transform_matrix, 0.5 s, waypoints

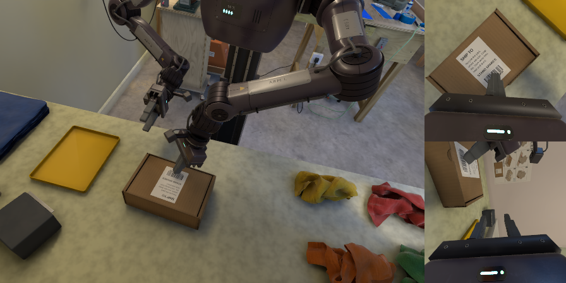R 406 -182 167, 98 5 -18, 18 1 98, 40. L 479 -36 99, 26 -27 -93, -73 -69 0, 0. Base. Camera 896 148 741, -66 -15 -74, -34 93 12
right matrix: -0.055 0.175 0.983 0.406 0.998 0.007 0.054 -0.182 0.002 0.985 -0.175 0.167; gripper: 0.040
left matrix: 0.636 -0.728 0.257 0.479 -0.675 -0.686 -0.274 -0.036 0.376 0.001 -0.927 0.099; gripper: 0.000
base: 0.000 0.000 0.000

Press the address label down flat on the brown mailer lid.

right matrix: -0.055 0.174 0.983 0.406 0.998 0.009 0.054 -0.182 0.001 0.985 -0.174 0.168
left matrix: 0.635 -0.728 0.257 0.454 -0.675 -0.685 -0.273 0.041 0.375 0.000 -0.927 0.149; gripper: 0.038
